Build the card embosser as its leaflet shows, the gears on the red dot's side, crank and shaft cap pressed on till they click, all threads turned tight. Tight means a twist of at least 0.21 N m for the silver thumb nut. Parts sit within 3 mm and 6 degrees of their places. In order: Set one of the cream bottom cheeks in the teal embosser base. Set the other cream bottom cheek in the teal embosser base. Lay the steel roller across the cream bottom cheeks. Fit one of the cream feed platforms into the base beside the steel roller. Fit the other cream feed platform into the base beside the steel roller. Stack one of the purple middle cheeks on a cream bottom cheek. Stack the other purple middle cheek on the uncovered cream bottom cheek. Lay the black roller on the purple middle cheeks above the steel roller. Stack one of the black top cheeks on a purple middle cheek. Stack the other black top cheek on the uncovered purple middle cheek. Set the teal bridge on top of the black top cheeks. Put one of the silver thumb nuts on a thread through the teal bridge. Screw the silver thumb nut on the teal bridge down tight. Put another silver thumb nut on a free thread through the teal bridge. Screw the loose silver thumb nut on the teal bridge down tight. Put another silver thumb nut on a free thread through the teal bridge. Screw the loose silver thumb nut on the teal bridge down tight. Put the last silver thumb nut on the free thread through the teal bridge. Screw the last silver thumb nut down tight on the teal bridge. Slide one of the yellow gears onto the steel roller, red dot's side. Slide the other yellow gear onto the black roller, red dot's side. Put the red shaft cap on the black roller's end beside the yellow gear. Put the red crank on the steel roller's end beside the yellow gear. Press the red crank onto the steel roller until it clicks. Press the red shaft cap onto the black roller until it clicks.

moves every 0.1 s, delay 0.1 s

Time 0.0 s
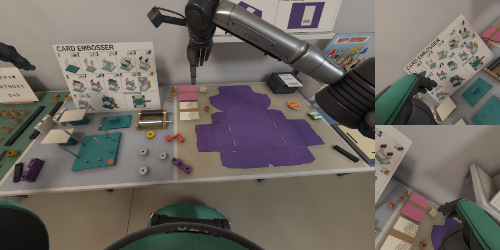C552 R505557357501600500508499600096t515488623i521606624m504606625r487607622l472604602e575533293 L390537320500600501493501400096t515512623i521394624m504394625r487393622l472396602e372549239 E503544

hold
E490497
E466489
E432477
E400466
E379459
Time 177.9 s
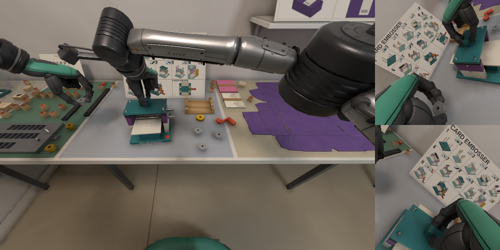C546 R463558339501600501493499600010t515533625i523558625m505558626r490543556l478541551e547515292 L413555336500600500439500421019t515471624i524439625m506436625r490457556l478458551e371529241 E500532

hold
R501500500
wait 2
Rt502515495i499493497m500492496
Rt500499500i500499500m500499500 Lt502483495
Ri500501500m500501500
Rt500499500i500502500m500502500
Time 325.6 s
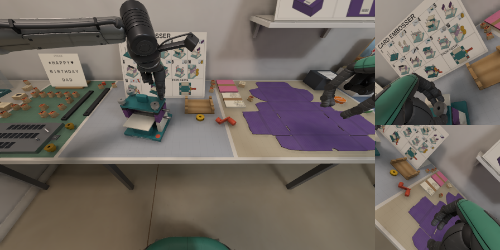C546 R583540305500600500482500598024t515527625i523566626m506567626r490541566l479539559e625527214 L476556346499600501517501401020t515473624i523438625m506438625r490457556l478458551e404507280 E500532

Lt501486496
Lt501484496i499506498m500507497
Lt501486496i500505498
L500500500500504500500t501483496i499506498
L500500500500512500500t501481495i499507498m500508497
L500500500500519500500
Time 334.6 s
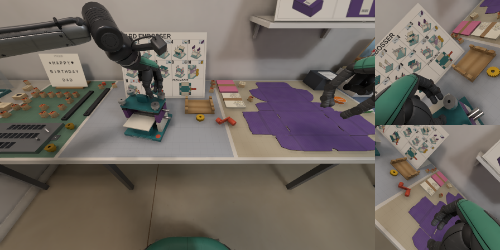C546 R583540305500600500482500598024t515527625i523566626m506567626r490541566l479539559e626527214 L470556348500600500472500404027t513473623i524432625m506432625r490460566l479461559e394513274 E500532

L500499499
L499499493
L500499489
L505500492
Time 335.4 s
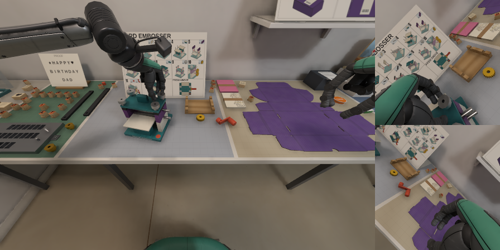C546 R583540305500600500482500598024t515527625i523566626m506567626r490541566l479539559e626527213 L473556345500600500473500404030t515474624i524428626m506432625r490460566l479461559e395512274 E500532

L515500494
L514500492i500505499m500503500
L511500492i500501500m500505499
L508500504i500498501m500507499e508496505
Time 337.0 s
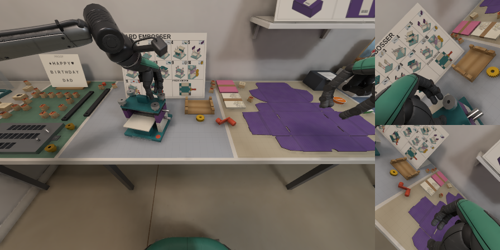C546 R583541305500600500482500598024t515527625i523566626m506567626r490541566l479539559e626527214 L470557347500600500473500404026t512473624i524432625m506432625r490460566l479461559e393514274 E500532

L511499497e506494504
L515500498
L516500495i500505499
L516499494
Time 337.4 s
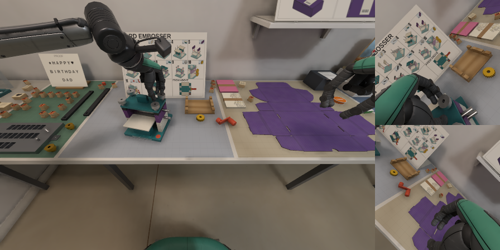C546 R583540305500600500482500598024t515527625i523566626m506567626r490541566l479539559e626527213 L473556345500600500473500404029t515474624i523428626m506432625r490460566l479461559e394512274 E500532

L515499494i500507499
L514499492
L512500492i500501500m500505499
L509500504i500498500m500507498
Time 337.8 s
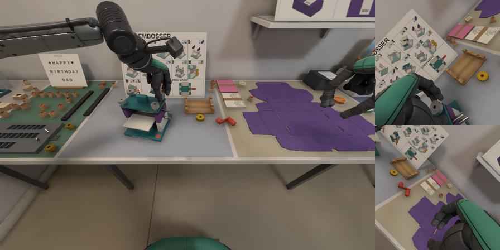C546 R583540305500600500482500598024t515527625i523566626m506567626r490541566l479539559e626527213 L478556343500600500473500404029t515474624i524434625m506427626r490460566l479461559e397511276 E500532

L505500517m500508498
L498500517m500504499
L492500509m500499500
L487500503
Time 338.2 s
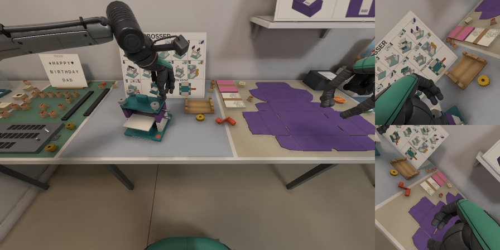C546 R583540305500600500482500598024t515527625i523566626m506567626r490541566l479539559e625527214 L480556347500600500472499404026t515474624i524432625m506434625r490460566l479461559e400512279 E500532

L485499502
L485500505t495499500i500500501e494499495
L485500507t494497500
L484500502t494494499
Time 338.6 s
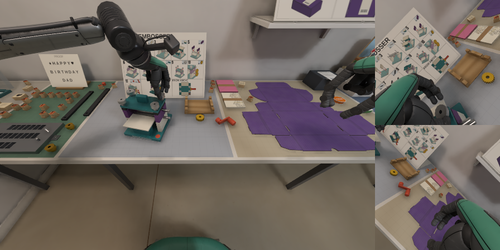C546 R583540305500600500482500598024t515527625i523566626m506567626r490541566l479539559e625527214 L475556348500600500472500404032t519479625i524432625m506432625r490460566l479461559e397512277 E500532

L484500495t496492499
L490500488t500497500
L496499486t502500500
L505499491
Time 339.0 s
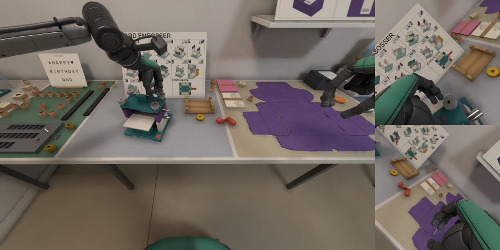C546 R583540305500600500482500598024t515527625i523566626m506567626r490541566l479539559e626526214 L470556347500600500472500404026t513473624i524432626m506432625r490460566l479461559e393513273 E500532

L512499497
L516500498t501501500i500503499
L517500495
L516499494i501505498
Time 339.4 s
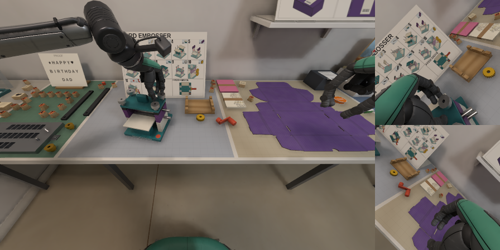C546 R583540305500600500482500598024t515527625i523566626m506567626r490541566l479539559e626526213 L473556345500600500473500404029t515474624i523428626m506432625r490460566l479461559e394512274 E500532

L515499494i501506498
L514500492i500505499e505495503
L512500492i500500501m501505499
L508500504m501507499
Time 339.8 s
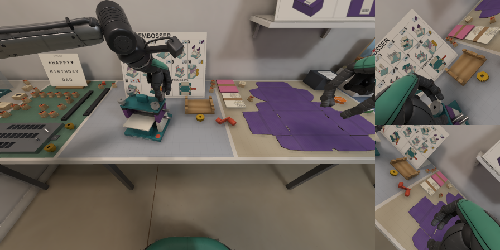C546 R583540305500600500482500598024t515527625i523566626m506567626r490541566l479539559e626526213 L478556343500600500473500404029t515475624i524434624m506427626r490460566l479461559e397511276 E500532

L504500517i500498501m500507499
L498500518
L492500510m500499500
L488500503m500498500
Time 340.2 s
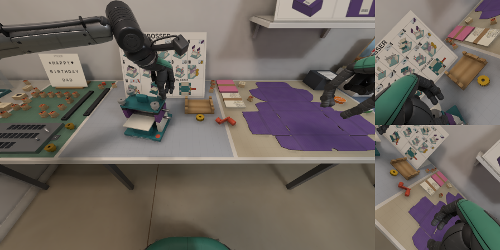C546 R583540305500600500482500598024t515527625i523566626m506567626r490541566l479539559e625527214 L480556347500600500472499404027t515475624i524432626m506434625r490460566l479461559e400511279 E500532

L485500501
L485500504t495498499
L485500507t494497499
L484500503t493494499
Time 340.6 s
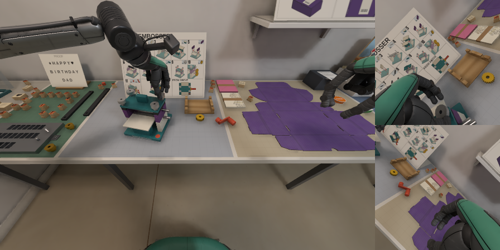C546 R583540305500600500482500598024t515527625i523566626m506567626r490541566l479539559e625527214 L475556348500600500472500404032t519479625i524432626m507432625r490460566l479461559e397512277 E500532

L484500496e488498489
L490500494t499496500e491497491
L496499496t502500500e496499496
hold
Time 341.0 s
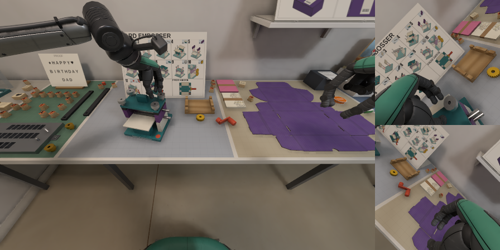C546 R583540305500600500482500598024t515527625i523566626m506567626r490541566l479539559e626527214 L470556348500600500473500404027t513473624i524432626m507432625r490460566l479461559e394512274 E500532

hold
L500500494t501501500
L500500489
L505499492
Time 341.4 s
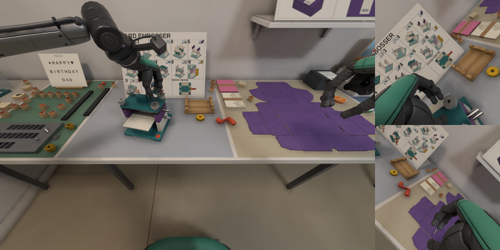C546 R583540305500600500482500598024t515527625i523566626m506567626r490541566l479539559e625527213 L470556346500600500472500404027t515474624i524432626m507432625r490460566l479461559e393512273 E500532

L511499497
L515500497i500503499
L516500495i500504499
L517499494i500506498
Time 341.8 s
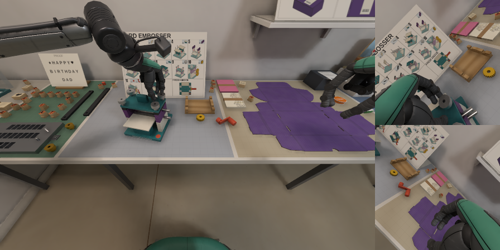C546 R583540305500600500482500598024t515527625i523566626m506567626r490541566l479539559e626526213 L473556345500600500473500404030t515475624i524428626m507432625r490460566l479461559e394512274 E500532

L515499494
L514500491i499505499
L512500492i500500501m500505499
L509500504m500507499
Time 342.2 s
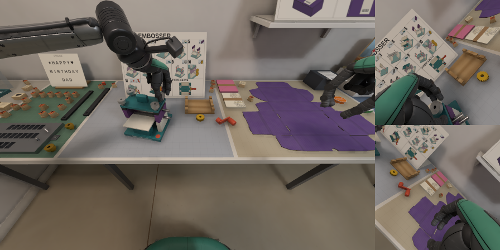C546 R583540305500600500482500598024t515527625i523566626m506567626r490541566l479539559e625526213 L478556343500600500473500404030t515475624i524434624m506427626r490460566l479461559e397511276 E500532

L504500517i500498500m500508498
L498500518i500499500m500504499e506498504
L492501510m500499500
L488500503
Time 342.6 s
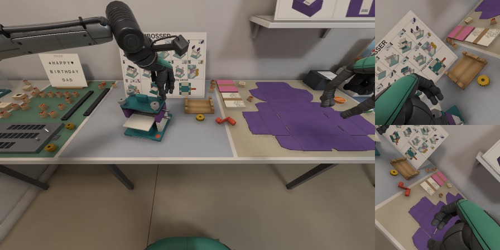C546 R583540305500600500482500598024t515527625i523566626m506567626r490541566l479539559e625527214 L480556347500600499472499404027t515475624i524432625m506434625r490460566l479461559e400511279 E500532

L485500501
L484500504t495499500
L484500507t494497500
L484500503t494494499
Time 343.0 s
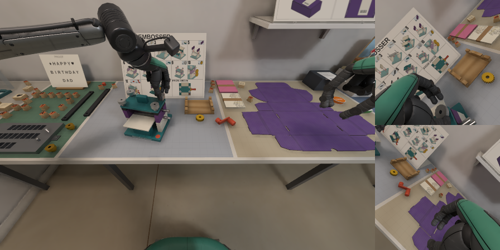C546 R583541305500600500482500598024t515527625i523566626m506567626r490541566l479539559e625527214 L475556348500600500472500404032t519479625i524432625m506432625r490460566l479461559e397512277 E500532

L485500495
L490500488t500497499
L496499486t502500500
L505500491t502501500
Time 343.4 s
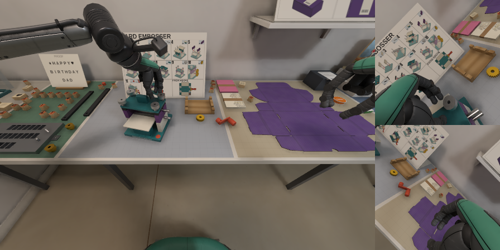C546 R583541305500600500482500598024t515527625i523566626m506567626r490541566l479539559e625527214 L470556347500600500472500404027t513473624i524432625m506432625r490460566l479461559e393513274 E500532

L511500497
L516500498
L517500495i501504499
L516500494e507495505
